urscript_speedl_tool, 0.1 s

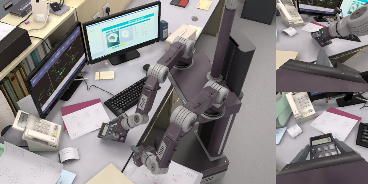R -201 1458 1011, -72 67 18, 24 0 97, 99. L -54 1395 854, -47 53 71, 83 0 55, 0. Camera 1522, -2 75 67, 100 2 0

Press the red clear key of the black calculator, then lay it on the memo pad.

speedl(in_tool([0.036, 0.000, -0.034, 0.00, 0.00, 0.00]), a=5) # right
rq_move(42) # right
speedl(in_tool([0.000, 0.000, 0.000, 0.00, 0.00, 0.00]), a=5) # left
rq_move(255) # left
